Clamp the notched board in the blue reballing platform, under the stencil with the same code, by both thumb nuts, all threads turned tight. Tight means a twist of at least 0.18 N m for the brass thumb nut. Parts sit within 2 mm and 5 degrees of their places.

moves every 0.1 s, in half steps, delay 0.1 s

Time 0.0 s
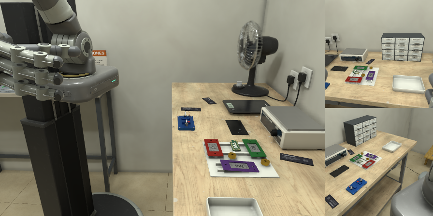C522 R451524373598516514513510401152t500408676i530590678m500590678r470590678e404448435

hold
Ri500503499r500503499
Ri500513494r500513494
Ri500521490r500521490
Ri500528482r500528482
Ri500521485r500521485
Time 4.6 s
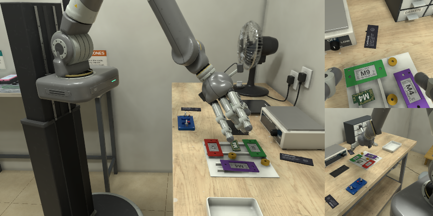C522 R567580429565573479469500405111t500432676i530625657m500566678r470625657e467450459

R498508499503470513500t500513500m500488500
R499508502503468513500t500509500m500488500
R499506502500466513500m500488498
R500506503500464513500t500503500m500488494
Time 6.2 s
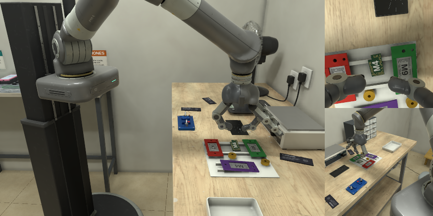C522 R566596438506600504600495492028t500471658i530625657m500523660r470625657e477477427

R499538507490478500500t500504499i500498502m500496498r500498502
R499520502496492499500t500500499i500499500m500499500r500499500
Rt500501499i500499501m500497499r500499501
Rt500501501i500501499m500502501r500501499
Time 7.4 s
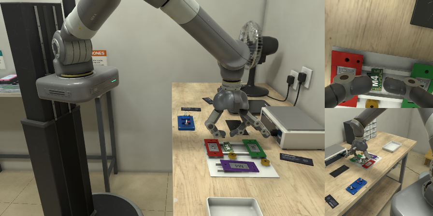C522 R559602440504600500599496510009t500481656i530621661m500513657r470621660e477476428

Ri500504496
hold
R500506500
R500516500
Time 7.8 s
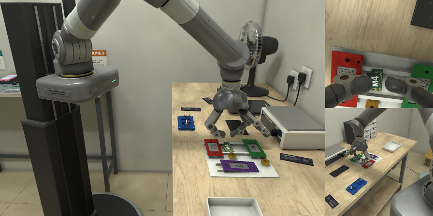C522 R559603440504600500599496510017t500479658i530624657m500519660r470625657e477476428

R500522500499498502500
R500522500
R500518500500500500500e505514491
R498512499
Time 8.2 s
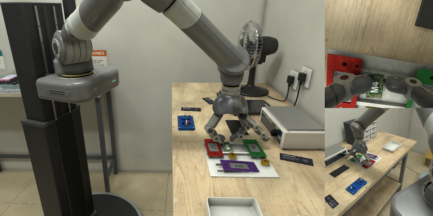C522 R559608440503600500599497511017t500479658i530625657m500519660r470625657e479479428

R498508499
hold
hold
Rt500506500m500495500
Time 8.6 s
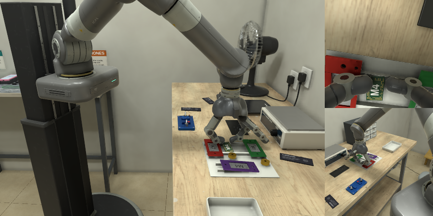C522 R559608440504600500599496511016t500479658i530625657m500519660r470625657e479479427

hold
Rm500495500
Rt500500499m500498499
Rt500501499i500496504m500495497r500496504
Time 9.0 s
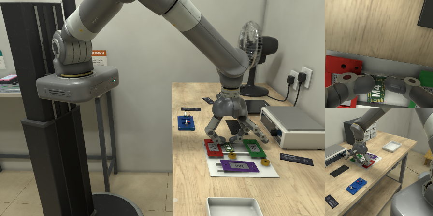C522 R559608440504600500599496511012t500482658i530625657m500518662r470625657e479479427

Ri500493506r500493506
Rt500502499i500493506m500495497
R500498500i500493505r500494505
Ri500493505r500493505
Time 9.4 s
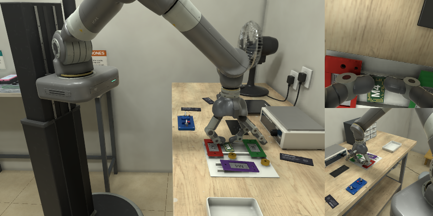C522 R559608440504600500599496511012t500481658i530618663m500517661r470618663e479479427

R500496500i500493505r500493505
R500496500i500493505r500495503
R500496500r500495503
R500494500
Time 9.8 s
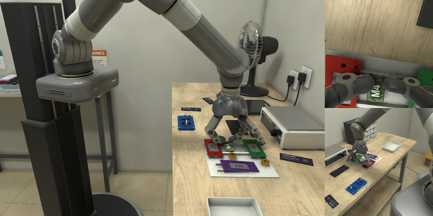C522 R559607440504600500599496511012t500481658i530610668m500517661r470611667e479479427

R500490500
R500488500
R500490500
R502492501
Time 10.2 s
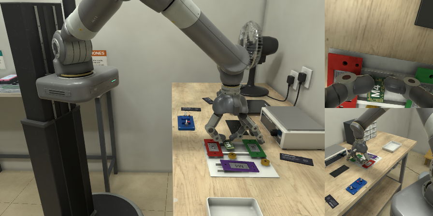C522 R559605440504600500599496511012t500481658i530609669m500517661r470609669e478478428

hold
hold
hold
R497480500500498500500
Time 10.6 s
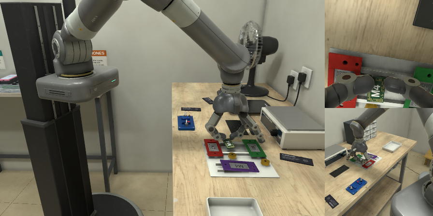C522 R559605440504600500599496511012t500481658i530609669m500517661r470609669e478477428

R495458503500492500500
R487448515499468502500
R477456528496440502500
R468474539496418502500e474478497
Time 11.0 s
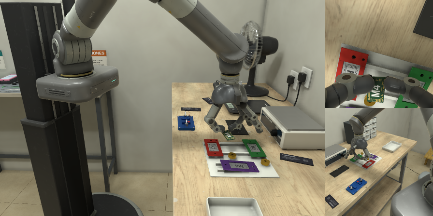C522 R556595443503600500594497535012t500481658i530609669m500517661r470609669e473471429

R463488545496406499500e475486492
R460498545496402499500e478488492
R459500547496402499500e479490493
R462500546496402499500e481490492
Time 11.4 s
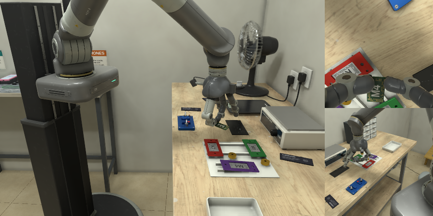C522 R547594455505600499537499593012t500481658i530609669m500517661r470609669e468468428

R460500545497402497500e479492491
R462500546498402496500e477494487
R460500545498402496500e477498484
R460500545499402494500e478502479
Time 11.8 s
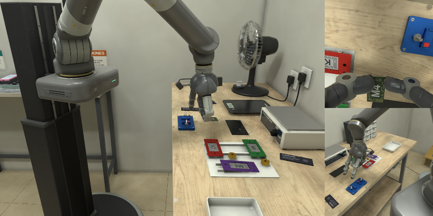C522 R539594464508600501473501596012t500481658i530609669m500517661r470609669e463467425

R462500546501402496500e479508478
R460500545503402497500e482514475
R463500545504402495500e484518472
R464502543504404495500e492522472
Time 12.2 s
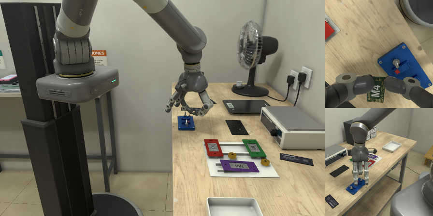C522 R531594474508599508414503551012t500481658i530609669m500517661r470609669e459469420

R464510540503410497500e500528474
R476524529504436498500e511530480
R487536515503466500500e519528487
R495528506
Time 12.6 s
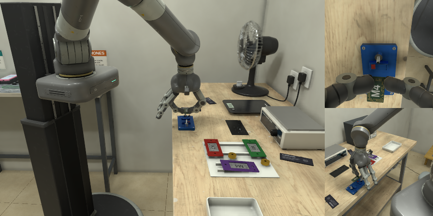C522 R525599480505599514400504504012t500481658i530609669m500517661r470609669e461475416

R499512502500498500500
hold
R500500500500500500500
hold
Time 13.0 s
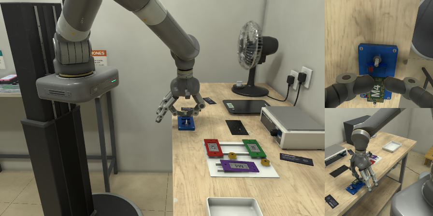C522 R525600481505599514400504503012t500481658i530609669m500517661r470609669e462476416

hold
R500506500497500500500
R500514500493500499500
R502518501490500500500
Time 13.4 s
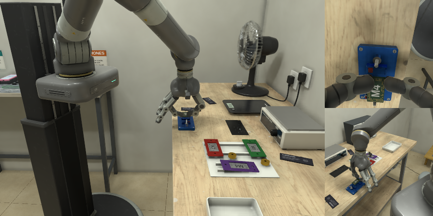C522 R525602481505599511400504503012t500481658i530609669m500517661r470609669e464476417

R502516504492500501500
R502514501494500501500
R500512500
R498510499
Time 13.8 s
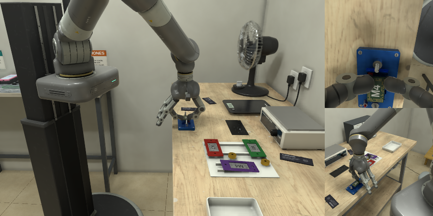C522 R526605481504600507400504503012t500481658i530609669m500517661r470609669e468476420

R498506499
R500504500
hold
hold
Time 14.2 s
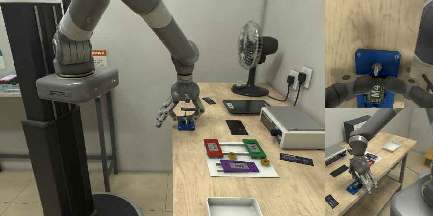C522 R525606481504600507400504503012t500481658i530609669m500517660r470609669e469476420

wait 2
R499500502m500497499
Rt500501500m500499500
Rt500499500m500501500
Rt500497500m500502500
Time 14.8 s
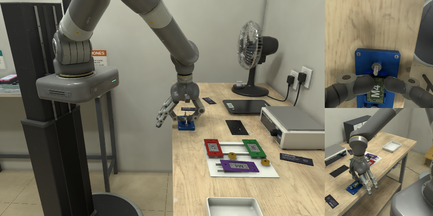C522 R525606481504600507400504503012t500481658i530609669m500517661r470609669e469476420

Rt500496500m500504500
Rt500495500i500506496m500504500r500506496
Ri500511492r500511493
Ri500512491r500512491
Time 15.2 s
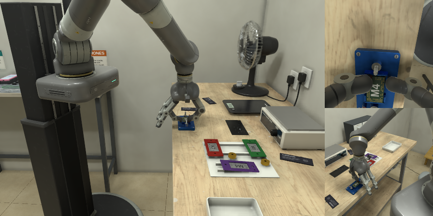C522 R525606481504600507400504503020t500478658i530611668m500521661r470611667e469476420

Ri500510492r500510492
Ri500507495
Rr500504497
R500498500i500502498r500502498
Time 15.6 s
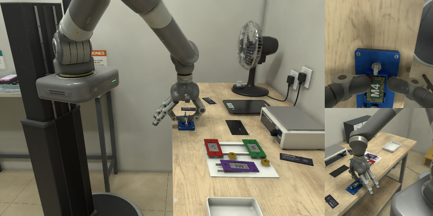C522 R525606481504600507400504503022t500476658i530624658m500521661r470623658e469476420

Rr500501499
R500498500i500502498
R500496500i500504496
hold
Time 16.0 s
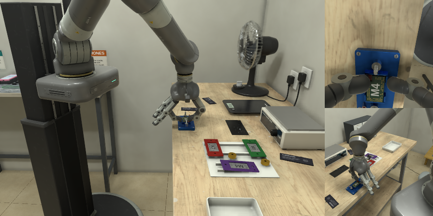C522 R525606481504600507400504503022t500476658i530622660m500521661r470624657e468476421

R500498500
hold
hold
R501476498t500492500m500508500
R502452494500504500500t500487501m500513500
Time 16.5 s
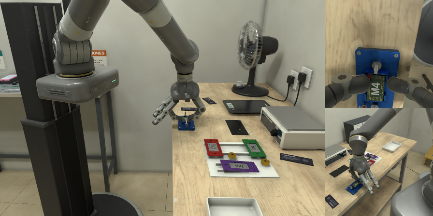C522 R526603481504600507400504502024t500475658i530622659m500522661r470624657e467474421

R512446476497516500500
R524454452496528502500
R538472432497542503500t500496500e481494492
R544492415496552505500
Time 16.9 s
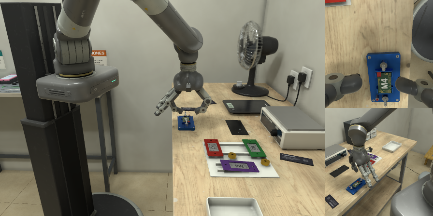C522 R530594472505600504403504523047t500464659i530622659m500534661r470624657e461470421

R547500409498554506500
R548500410496554505500
R548500410495554506500
R548502410495554506500
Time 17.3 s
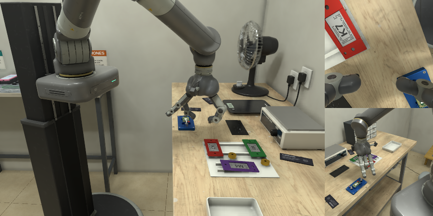C522 R541594451501600501420500561048t500463659i530622659m500534661r470624657e463472419

R548502410498554506500e519526490
R547500409498554506500e520532488
R547500409498554506500
R549500409498554506500
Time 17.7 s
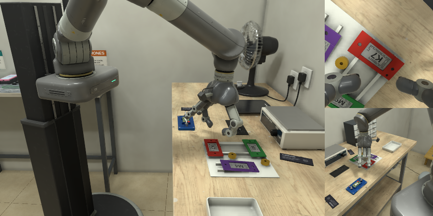C522 R552594429495600501457497590048t500463659i530622659m500534661r470624657e468479417

R549500409499554504500
R545504410501552506500
R539518421501546506500
R532534439500538503500
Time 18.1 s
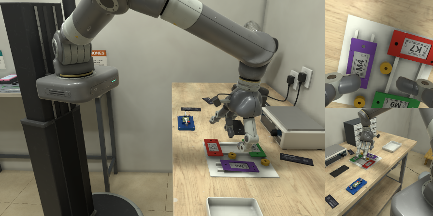C522 R561595412491600504490495599048t500463659i530622659m500534661r470624657e476489417

R518544466499522502500
R506544487
R501526498e502518491
R502508501
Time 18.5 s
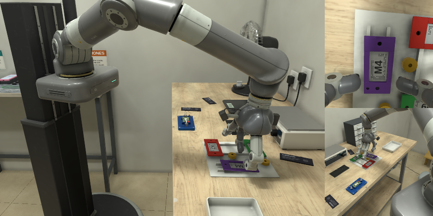C522 R563604407490599505500495600048t500463659i530622659m500534661r470624657e479497415

hold
hold
R499512502
R499524502
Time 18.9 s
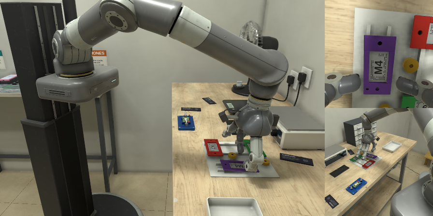C522 R563605407491599505500495600048t500463659i530622659m500534661r470624657e479497415

R500526500
R500520500
R500514500
R500512500t500504499i500503497m500497499
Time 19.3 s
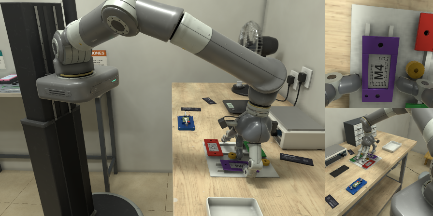C522 R563609407491599505500495600048t500463659i530622659m500534661r470624657e480500415

Rt500505499m500496499
hold
Ri500503497m500495500
R499500502t500501499i500502498m500495499r500499501
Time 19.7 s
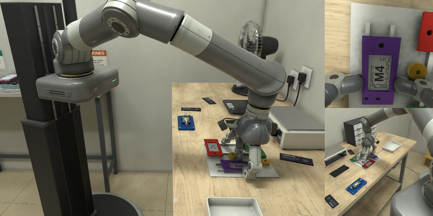C522 R563610407491599505500495600041t500466658i530621660m500531660r470624657e480500415

Rt500501499i500499501m500494498r500493506
Ri500497503m500495498
R500500500t500502499i500496503r500492506
R500498500i500496503r500492506
R500496500i500496503r500492506
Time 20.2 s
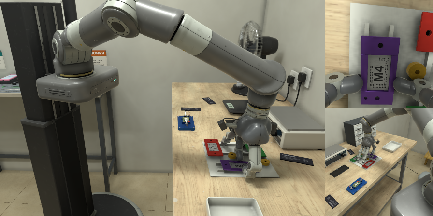C522 R563610408491599505500495600041t500466658i530617664m500530660r470617663e480500415

Ri500495504r500492505
R500496500r500493505
R500492500
R500476500i500501499r500497502
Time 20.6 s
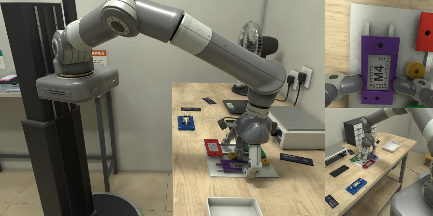C522 R563609408491599505500495600041t500466658i530612668m500530660r470608670e480499415

R499458502
R497446503
R494446511498494499500
R486454533500482497500
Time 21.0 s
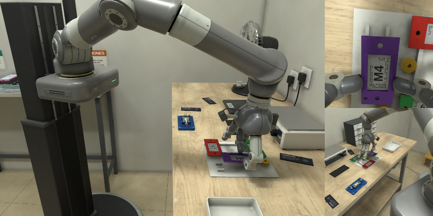C522 R563600408491600504499495600041t500466658i530610669m500530660r470606671e478492416

R474464559501468498500
R464480579500458500500e472458506
R459494591498452499500
R456500594500450497500
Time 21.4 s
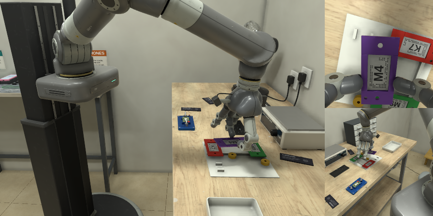C522 R557594422492600502473496596041t500466658i530610669m500530660r470606671e472482418

R458498592503450497500
R459498593503450497500
R459500593501450498500e488476511
R458500595501450498500e492482509
